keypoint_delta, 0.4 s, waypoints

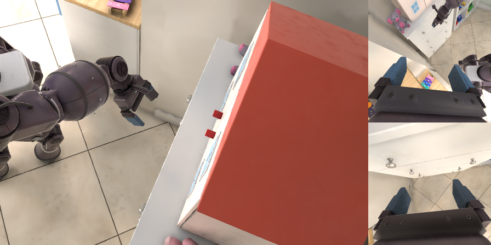R -3 909 457, 53 82 -20, -35 0 -94, 94. L -260 497 926, 48 63 -61, -88 39 -28, 94. Camera 1067, 12 90 41, 99 -13 0

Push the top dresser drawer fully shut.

done
